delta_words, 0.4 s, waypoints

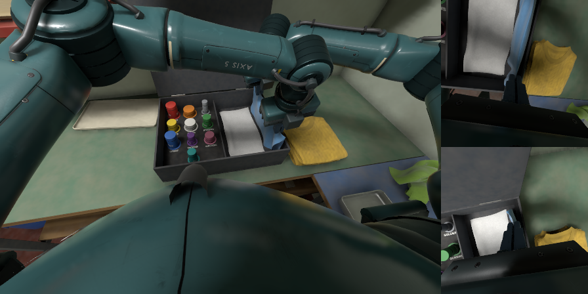R 132 333 467, 10 91 39, 97 -18 16, 2. L 160 330 295, 13 96 23, 97 -17 15, 2. Base. Head -8 55. Camera 459, 0 82 57, 100 0 0

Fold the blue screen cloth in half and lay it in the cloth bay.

R left 27 down 18 near 5 tipleft 1 open 3 L left 28 down 17 near 4 tipnear 1 tipleft 1 open 2 B500500500 E500500
